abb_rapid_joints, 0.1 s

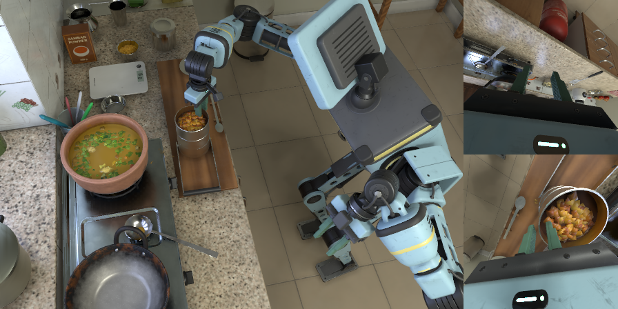R joints 135 46 -87 93 100 -101 101, 546 -266 967, 0 1 -100, 80 60 1, 22. L joints 132 72 -52 134 91 -111 68, 411 342 1089, 56 11 -82, -18 98 0, 44. Torso joints 322. Base. Camera 820 701 2157, -21 -53 -82, -94 34 3
T_ROB_R: MoveAbsJ [135.1,46.2,-87.2,93.4,99.6,-100.8,101.3], vmax, fine, tool0;
T_ROB_R: g_MoveTo 21.8;
T_ROB_L: MoveAbsJ [132.2,72.1,-52.2,134.0,91.3,-110.6,67.6], vmax, fine, tool0;
T_ROB_L: g_MoveTo 43.7;
Set_torso [322.3];
Set_base [0.0,0.0,0.0];

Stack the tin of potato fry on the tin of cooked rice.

T_ROB_R: MoveAbsJ [135.1,46.2,-87.1,93.3,99.7,-100.8,101.2], vmax, fine, tool0;
Set_base [0.0,0.2,0.0];
